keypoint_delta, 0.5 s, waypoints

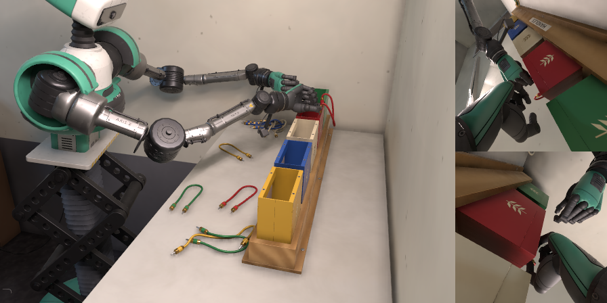R 299 445 1290, 98 11 -19, 19 0 98, 0, tips 18 35 107, 21 55 108, 6 45 63, -10 43 56, -22 42 51. L 267 434 1432, 99 2 -17, 17 -1 99, 11, tips 18 -29 106, 18 -65 107, 7 -43 74, -10 -40 66, -21 -39 60. Base. Camera 641, 0 42 91, 100 1 0

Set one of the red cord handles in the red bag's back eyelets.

R442461511498499490501499509t500493501i497509500m500499505r500498503l500498503 L500500500501500504499501495t500499500m500500500r500500499l500500500 B500500500
